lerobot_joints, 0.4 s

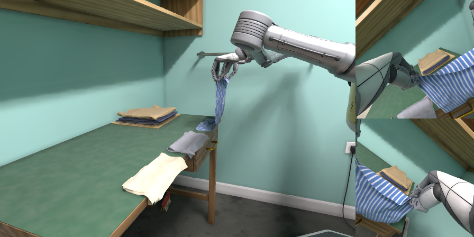R joints 96 78 -92 120 45 -48 78, 708 -238 1058, 33 6 -94, 93 16 34, 0, tips 17 40 133, 25 51 135, 5 52 136, -12 52 132. L joints 105 40 -86 114 49 -89 106, 678 -20 1074, 34 3 -94, -93 -10 -34, 0, tips 18 -45 135, 26 -56 136, 7 -51 135, -11 -51 131. Torso joints 610. Base. Camera 265 1093 1171, 48 -84 -25, -87 -50 -1
{"right_j1.pos": 95.7, "right_j2.pos": 78.2, "right_j3.pos": -92.4, "right_j4.pos": 120.1, "right_j5.pos": 44.9, "right_j6.pos": -47.7, "right_j7.pos": 78.2, "right_grip.pos": 0, "right_thumb_x.pos": 16.9, "right_thumb_y.pos": 40.1, "right_thumb_z.pos": 133.4, "right_index_x.pos": 24.7, "right_index_y.pos": 51.0, "right_index_z.pos": 134.7, "right_middle_x.pos": 5.4, "right_middle_y.pos": 52.1, "right_middle_z.pos": 135.8, "right_ring_x.pos": -11.6, "right_ring_y.pos": 51.6, "right_ring_z.pos": 131.7, "left_j1.pos": 104.7, "left_j2.pos": 40.1, "left_j3.pos": -86.3, "left_j4.pos": 113.7, "left_j5.pos": 49.1, "left_j6.pos": -88.6, "left_j7.pos": 106.1, "left_grip.pos": 0, "left_thumb_x.pos": 17.6, "left_thumb_y.pos": -45.3, "left_thumb_z.pos": 134.6, "left_index_x.pos": 26.3, "left_index_y.pos": -56.0, "left_index_z.pos": 136.3, "left_middle_x.pos": 7.2, "left_middle_y.pos": -51.4, "left_middle_z.pos": 135.4, "left_ring_x.pos": -11.2, "left_ring_y.pos": -51.1, "left_ring_z.pos": 131.5, "t1.pos": 610.2, "forward.pos": 0.0, "left.pos": 0.0, "turn_left.pos": 0.0}

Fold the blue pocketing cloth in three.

{"right_j1.pos": 95.3, "right_j2.pos": 77.8, "right_j3.pos": -92.3, "right_j4.pos": 119.6, "right_j5.pos": 44.4, "right_j6.pos": -47.5, "right_j7.pos": 78.3, "right_grip.pos": 0, "right_thumb_x.pos": 21.8, "right_thumb_y.pos": 80.6, "right_thumb_z.pos": 111.5, "right_index_x.pos": 17.7, "right_index_y.pos": 27.6, "right_index_z.pos": 121.5, "right_middle_x.pos": 5.0, "right_middle_y.pos": 38.3, "right_middle_z.pos": 127.3, "right_ring_x.pos": -11.6, "right_ring_y.pos": 52.5, "right_ring_z.pos": 131.7, "left_j1.pos": 104.5, "left_j2.pos": 40.0, "left_j3.pos": -86.4, "left_j4.pos": 113.1, "left_j5.pos": 48.9, "left_j6.pos": -88.2, "left_j7.pos": 105.8, "left_grip.pos": 0, "left_thumb_x.pos": 24.1, "left_thumb_y.pos": -89.7, "left_thumb_z.pos": 108.3, "left_index_x.pos": 17.5, "left_index_y.pos": -27.7, "left_index_z.pos": 121.3, "left_middle_x.pos": 4.7, "left_middle_y.pos": -38.1, "left_middle_z.pos": 127.1, "left_ring_x.pos": -11.2, "left_ring_y.pos": -51.2, "left_ring_z.pos": 131.6, "t1.pos": 610.1, "forward.pos": 0.0, "left.pos": 0.1, "turn_left.pos": 0.0}
